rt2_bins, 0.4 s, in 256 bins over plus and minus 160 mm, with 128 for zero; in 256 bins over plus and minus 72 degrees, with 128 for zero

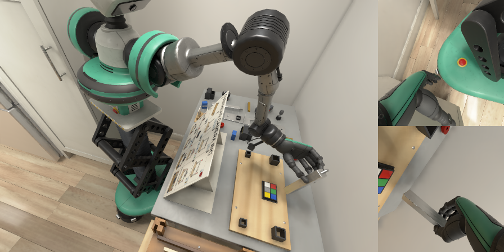R 146 -735 986, -61 -78 -14, 79 -58 -22, 18, tips 16 30 124, 21 64 125, 4 63 124, -13 61 122, -27 60 109. L 70 272 406, -64 5 -76, -74 23 64, 96, tips 15 12 123, 21 -106 124, 4 -106 125, -13 -107 122, -28 -104 102. Base. Camera -311 -604 1484, 54 44 -72, 65 -76 3

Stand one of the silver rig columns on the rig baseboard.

0 68 122 137 117 127 101 246 127 128 128 128 128 128 128 128 128 129 128 128 128 128 128 128 128 128 128 128 128 0 128 128 128 128 128 128 128 128 128 128 128 128 128 128 128 128 128 128
